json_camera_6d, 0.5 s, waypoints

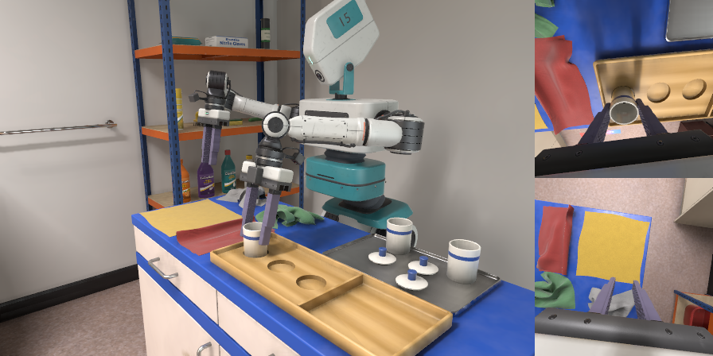R -193 -59 1286, -12 98 13, -60 -18 78, 40. L -29 134 905, -18 98 6, 67 17 -73, 57. Base. Camera 404, -1 -97 -24
{"right": {"position": [-0.193, -0.059, 1.286], "rotation": [-0.788, -0.013, -0.616, -0.604, -0.179, 0.777], "gripper": 0.040}, "left": {"position": [-0.029, 0.134, 0.905], "rotation": [0.723, 0.091, 0.684, 0.666, 0.171, -0.726], "gripper": 0.057}, "base": [0.000, 0.000, 0.000]}

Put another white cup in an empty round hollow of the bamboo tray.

{"right": {"position": [-0.193, -0.059, 1.286], "rotation": [-0.788, -0.013, -0.616, -0.604, -0.179, 0.776], "gripper": 0.040}, "left": {"position": [-0.029, 0.119, 0.902], "rotation": [0.724, 0.087, 0.684, 0.666, 0.169, -0.727], "gripper": 0.074}, "base": [0.000, 0.000, 0.000]}
